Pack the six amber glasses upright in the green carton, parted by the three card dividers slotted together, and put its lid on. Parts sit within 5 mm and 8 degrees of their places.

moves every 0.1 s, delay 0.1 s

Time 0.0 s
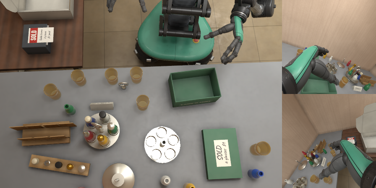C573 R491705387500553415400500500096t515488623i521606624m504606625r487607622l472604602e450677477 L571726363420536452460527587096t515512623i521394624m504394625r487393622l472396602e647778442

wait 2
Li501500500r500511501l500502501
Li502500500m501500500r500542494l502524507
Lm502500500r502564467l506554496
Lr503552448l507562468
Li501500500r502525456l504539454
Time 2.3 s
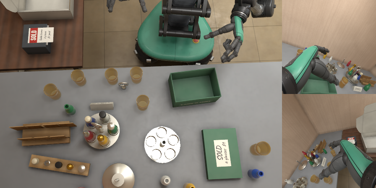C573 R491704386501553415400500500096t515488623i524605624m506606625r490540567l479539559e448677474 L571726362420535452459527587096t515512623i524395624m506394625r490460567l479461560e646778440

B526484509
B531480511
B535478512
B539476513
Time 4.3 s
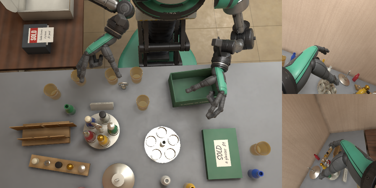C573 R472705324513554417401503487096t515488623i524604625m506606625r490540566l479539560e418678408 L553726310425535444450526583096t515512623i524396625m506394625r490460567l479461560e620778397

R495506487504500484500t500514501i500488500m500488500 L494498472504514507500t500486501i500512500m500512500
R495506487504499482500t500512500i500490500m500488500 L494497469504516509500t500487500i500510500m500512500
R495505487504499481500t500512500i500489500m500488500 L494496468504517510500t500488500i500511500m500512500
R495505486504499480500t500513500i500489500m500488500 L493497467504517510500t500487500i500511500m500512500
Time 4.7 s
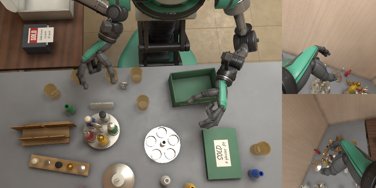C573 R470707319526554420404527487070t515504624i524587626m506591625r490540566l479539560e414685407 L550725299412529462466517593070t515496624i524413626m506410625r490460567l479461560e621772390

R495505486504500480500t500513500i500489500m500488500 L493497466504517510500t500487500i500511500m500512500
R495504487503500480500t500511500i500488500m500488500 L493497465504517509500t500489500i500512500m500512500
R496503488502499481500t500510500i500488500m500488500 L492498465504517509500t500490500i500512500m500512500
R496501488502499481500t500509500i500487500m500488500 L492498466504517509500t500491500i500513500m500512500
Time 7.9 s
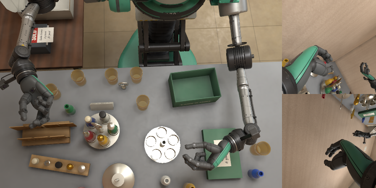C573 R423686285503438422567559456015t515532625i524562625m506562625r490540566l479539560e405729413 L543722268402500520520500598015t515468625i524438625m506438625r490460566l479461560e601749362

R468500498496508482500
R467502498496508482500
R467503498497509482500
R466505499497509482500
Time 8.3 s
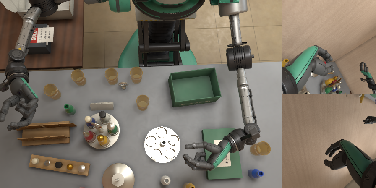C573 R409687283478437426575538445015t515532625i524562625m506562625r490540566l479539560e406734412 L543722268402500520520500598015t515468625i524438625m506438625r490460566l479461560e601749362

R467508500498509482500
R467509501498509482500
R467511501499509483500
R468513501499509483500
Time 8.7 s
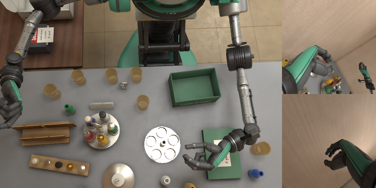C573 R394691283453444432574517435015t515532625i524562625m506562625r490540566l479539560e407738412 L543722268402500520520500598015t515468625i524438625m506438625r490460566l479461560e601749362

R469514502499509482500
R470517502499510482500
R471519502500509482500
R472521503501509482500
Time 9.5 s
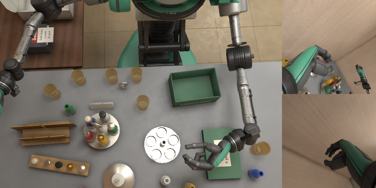C573 R369708286417478448555485418015t515532625i524562625m506562625r490540566l479539560e407739412 L543722268402500520520500598015t515468625i524438625m506438625r490460566l479461560e601749362

R482528504503508482500
R485530504504508482500
R487530505505508482500
R490531505505507482500
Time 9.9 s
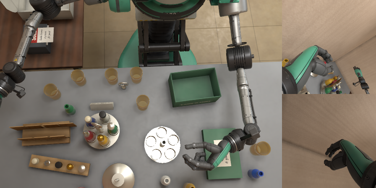C573 R362721288410503457541477412015t515532625i524562625m506562625r490540566l479539560e407736412 L543722268402500520520500598015t515468625i524438625m506438625r490460566l479461560e601749362

R493531505505506482500
R496532505505506482500
R498532505506506482500
R502532505507505481500
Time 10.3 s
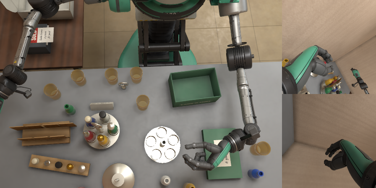C573 R359735290410528467527475407015t515532625i524562625m506562625r490540566l479539560e406733412 L543722268402500520520500598015t515468625i524438625m506438625r490460566l479461560e601749362

R505531505507504481500
R508531505508504482500
R510530506508503482500
R514528506508502482500
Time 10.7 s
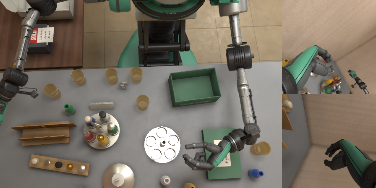C573 R361749292419553476515480403015t515532625i524562625m506562625r490540566l479539560e405728411 L543722268402500520520500598015t515468625i524438625m506438625r490460566l479461560e601749362

R516527506509502482500e499474496
R519525506509501482500e499465494
R521523507509501482500e500466494
R523523507509500482500e501473493
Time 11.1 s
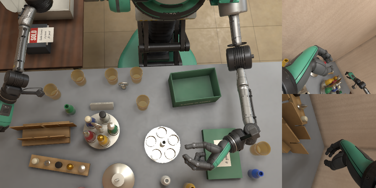C573 R369761295434574486509489401015t515532625i524562625m506562625r490540566l479539560e405717409 L543722268402500520520500598015t515468625i524438625m506438625r490460566l479461560e601749362

R522522505509499483500e502481491
R518516504506499487500e503485493
R512512504505500491500e502491496
R506504502
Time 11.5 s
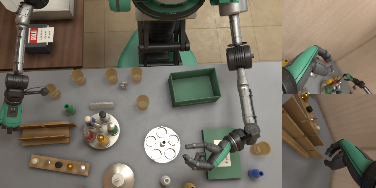C573 R377770298451587494509499400015t515532625i524562625m506562625r490540566l479539560e406710406 L543722268402500520520500598015t515468625i524438625m506438625r490460566l479461560e601749362

R502501500501500498500
hold
hold
R501506496
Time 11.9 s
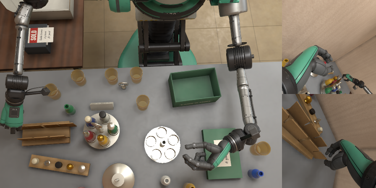C573 R378771298453588496509500400015t515532625i524562625m506562625r490540566l479539560e406710406 L543722268402500520520500598015t515468625i524438625m506438625r490460566l479461560e601749362

R502512492
R503517492 L500500500
R503519494
R501518498
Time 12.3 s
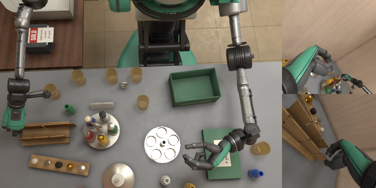C573 R379776295453588496509500400015t515532625i524562625m506562625r490540566l479539560e408706400 L543722268402500520520500598015t515468625i524438625m506438625r490460566l479461560e601749362

R500514500
R500508500
hold
hold
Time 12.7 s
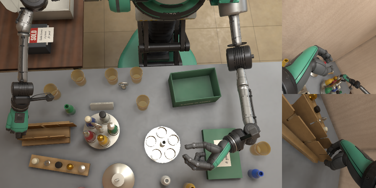C573 R379781295453588496509500400015t515532625i524562625m506562625r490540566l479539560e409706398 L543722268402500520520500598015t515468625i524438625m506438625r490460566l479461560e601749362

Rt500504500i500497500m500497500
Rt500506500i500495500m500495500
Rm500495500
Rt500505500i500495500m500494500
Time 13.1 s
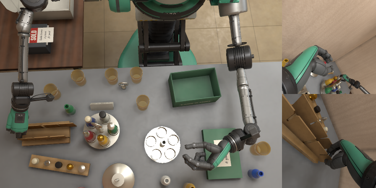C573 R379781295453588496509500400006t515536625i524558625m506558626r490540566l479539560e409706398 L543722268402500520520500598015t515468625i524438625m506438625r490460566l479461560e601749362

Rt500505500i500495500m500495500
Rt500505500i500495500m500494500
Rt500502499i500496500m500499499
Rt500507498i499498499m500497498l500500499
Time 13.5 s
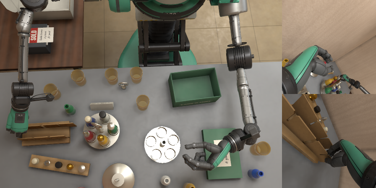C573 R380781295453588496509500400000t515538625i524554626m506554626r490540566l479539560e409706398 L543722268402500520520500598015t515468625i524438625m506438625r490460566l479461560e601749362

Rt501513495i499496498m500495497r500500497l500500497
Rt502517494i498495497m500493496l501500497
Rt502515494r500500497l501501497
Ri498493497m499492496r500500497l501501498
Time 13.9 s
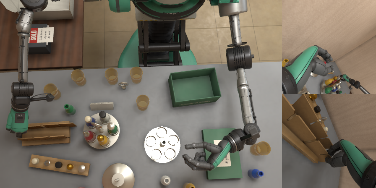C573 R379781295453588496509500400000t515541624i523554625m507554625r490540562l479540556e409706398 L543722268402500520520500598015t515468625i524438625m506438625r490460566l479461560e601749362

Rt501515495l501501498
Rr500500497l500500498
hold
Rr500501497l500500498
hold
R500499500
Rr500501498l500501498
hold
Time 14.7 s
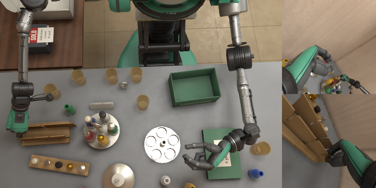C573 R379781295453588496509500400000t515541625i523554625m506554625r490541557l478541552e409706398 L543722268402500520520500598015t515468625i524438625m506438625r490460566l479461560e601749362

R500499500
Rt502515494r500502499l500501499
hold
R500494500 L496497503
R500484500 L489493508
R501474499499501498500 L480488514
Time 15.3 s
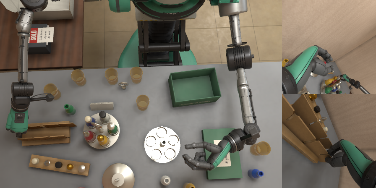C573 R379779294453588496509500400000t515541624i523554625m506554625r490543556l478542550e409706399 L542721269402500520520500598015t515468625i524438625m506438625r490460566l479461560e601750363

R501468498499501497500 L470481520499502500500
R504461494499502493500 L463477524499505500500e500497499
R508455488498504488500 L458476526500509500500e497491496
R514452485497505483500 L457477527500511500500e490489493
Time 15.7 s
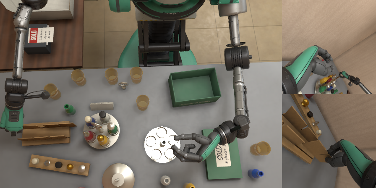C573 R381766293460591496506498400000t515541624i523554625m506554625r490543556l478542550e409703400 L528714277403500525525501597015t515468625i524438625m506438625r490460566l479461560e601750363

R520453485496505481500 L456479527500512500500e482490492
R526454487496505481500 L456481526500512500500e480490493
R531456490496505481500 L457485524500511500500
R535459493496505481500 L463491521500508500500
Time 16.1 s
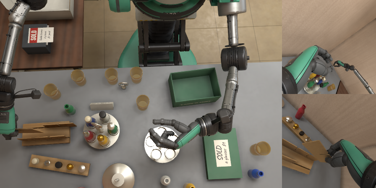C573 R391747287484598493498492400000t515541624i523554625m506554625r490543556l478542550e411698397 L511706288409500541541500591015t515468625i524438625m506438625r490460566l479461560e593746360

R538463495496505481500 L473495515
R541466497496506481500 L485498509
R544469499496506481500 L494500504
R546472501496505481500
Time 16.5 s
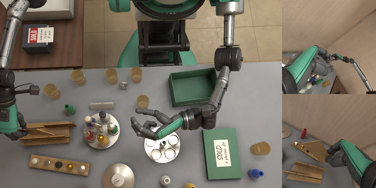C573 R407732285510599487487489401000t515541624i523554625m506554625r490543556l478542550e411696399 L501705293411500545545500589015t515468625i524438625m506438625r490460566l479461560e589746359

R546474503496505481500
R547476505496505480500
R547478507496505480500
R548480508496505481500
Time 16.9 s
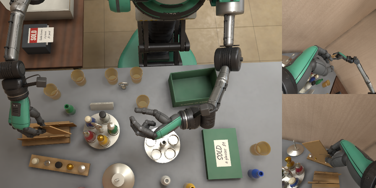C573 R428722286535592480477488403000t515541624i523554625m506554625r490543556l478542550e410697403 L501705293411500545545500589015t515468625i524438625m506438625r490460566l479461560e589746359

R549481510497505481500
R549482512497505480500
R549484515496505480500
R549485517496505481500
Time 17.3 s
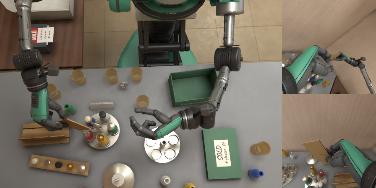C573 R448714290556578473467491406000t515541624i523554625m506554625r490543556l478542550e408701407 L501705293411500545545500589015t515468625i524438625m506438625r490460566l479461560e589746359

R548485519496505481500
R546486522497505481500
R543488524497504481500
R535490523497504484500
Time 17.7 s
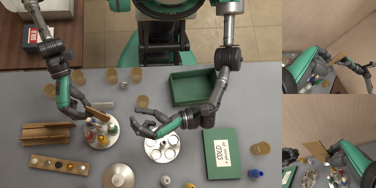C573 R468707298572560464458496409000t515541624i523554625m506554625r490543556l478542550e406709410 L501705293411500545545500589015t515468625i524438625m506438625r490460566l479461560e589746359

R525492518498503488500
R515495512499502492500
hold
hold
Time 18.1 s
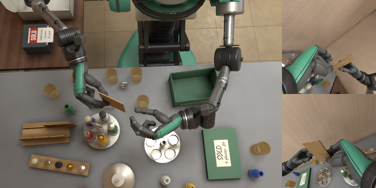C573 R478704305579547460454500411000t515541624i523554625m506554625r490543556l478542550e405716410 L501705293411500545545500589015t515468625i524438625m506438625r490460566l479461560e589746359

R500499500500499500500
R500500500
hold
hold
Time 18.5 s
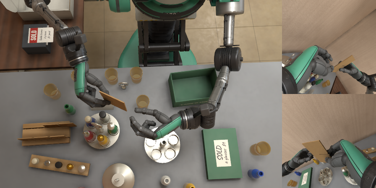C573 R478704305579547460455500411000t515541624i523554625m506554625r490543556l478542550e405716410 L501705293411500545545500589015t515468625i524438625m506438625r490460566l479461560e589746359

Ri499494498m499491496r499500500
L499500501
R500499500 L494500505502499499500
L488500510503497498500
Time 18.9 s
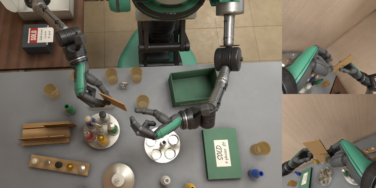C573 R478704305579547461455500411000t515541624i524555626m506553625r490543556l478542550e405715410 L500705294411500545545500589015t515468625i524438625m506438625r490460566l479461560e589747360

L484500512502497498500
L482500512502498498500
L483500510
L485500508
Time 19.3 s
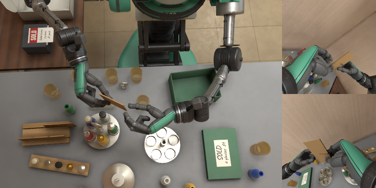C573 R478704305579547461455500411000t515541624i524555626m506553625r490543556l478542550e405715410 L494705298409501542542495591015t515468625i524438625m506438625r490460566l479461560e589748360

L491500505
hold
hold
Lt500497500i500503500m500503500
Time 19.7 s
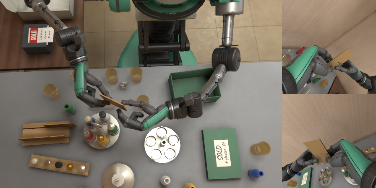C573 R478704305579547461455500411000t515541624i524555626m506553625r490543556l478542550e405715410 L491705299409501542542495591015t515468625i524438625m506438625r490460566l479461560e588748360

Lt500494500i500505500m500505500
Lm500505500
Lt500495500i500505500m500506500
Lt500495500i500505500m500506500
Lt500495500i500505500m500506500
